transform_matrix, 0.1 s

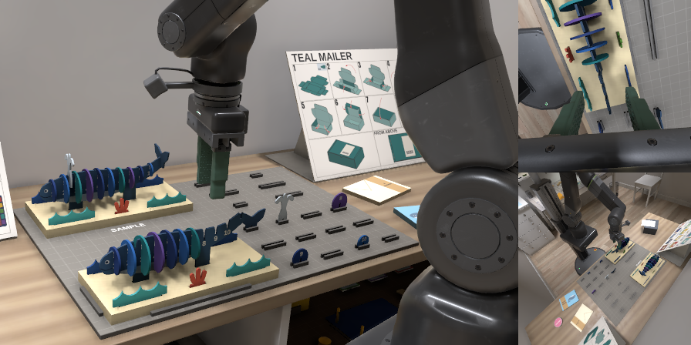R 468 15 155, 0 0 -100, 94 -34 0, 48. Base. Camera -161 562 487, 65 -67 -35, -69 -72 9
matrix: 0.344 0.939 0.004 0.468 0.939 -0.344 0.000 0.015 0.001 0.003 -1.000 0.155; gripper: 0.048
base: 0.000 0.000 0.000

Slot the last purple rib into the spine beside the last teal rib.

matrix: 0.498 0.867 0.003 0.473 0.867 -0.498 -0.001 -0.032 0.001 0.002 -1.000 0.166
